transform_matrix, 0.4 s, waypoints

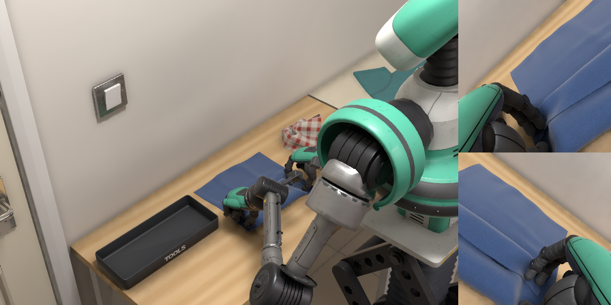R 392 -49 17, 7 9 -99, 99 7 8, 25, tips 15 26 124, 24 65 125, 6 67 125, -10 40 66, -22 39 60. L 397 155 16, 7 -1 -100, -99 8 -7, 14, tips 15 -34 123, 23 -63 125, 6 -63 125, -10 -41 64, -22 -40 57. Base. Camera -501 1024 1227, 58 -53 -62, -69 -72 -3
right matrix: -0.079 0.994 0.072 0.392 0.993 0.072 0.093 -0.049 0.087 0.079 -0.993 0.017; gripper: 0.025; thumb: 0.015 0.026 0.124; index: 0.024 0.065 0.125; middle: 0.006 0.067 0.125; ring: -0.010 0.040 0.066; little: -0.022 0.039 0.060
left matrix: -0.084 -0.994 0.069 0.397 -0.996 0.083 -0.008 0.155 0.002 -0.069 -0.998 0.016; gripper: 0.014; thumb: 0.015 -0.034 0.123; index: 0.023 -0.063 0.125; middle: 0.006 -0.063 0.125; ring: -0.010 -0.041 0.064; little: -0.022 -0.040 0.057
base: 0.000 0.000 0.000

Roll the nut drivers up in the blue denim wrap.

right matrix: -0.077 0.996 0.042 0.397 0.994 0.073 0.086 -0.049 0.082 0.048 -0.995 0.011; gripper: 0.052; thumb: 0.014 0.007 0.124; index: 0.024 0.077 0.125; middle: 0.006 0.074 0.125; little: -0.021 0.039 0.060
left matrix: -0.084 -0.995 0.049 0.402 -0.996 0.084 -0.005 0.155 0.001 -0.049 -0.999 0.012; gripper: 0.045; thumb: 0.015 -0.015 0.124; index: 0.023 -0.074 0.126; middle: 0.007 -0.075 0.126; ring: -0.010 -0.040 0.065; little: -0.022 -0.040 0.059
